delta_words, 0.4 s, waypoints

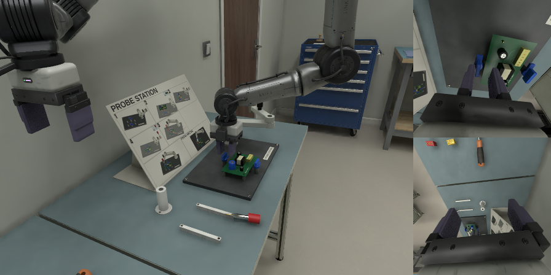R -257 177 421, 0 100 0, -93 0 37, 94. L 49 446 801, 0 100 0, 90 0 -45, 29. Base. Camera 523, -2 44 90, 100 4 0

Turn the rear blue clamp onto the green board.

R right 1 L left 6 down 19 away 4 tipaway 0 close 29 B500500500
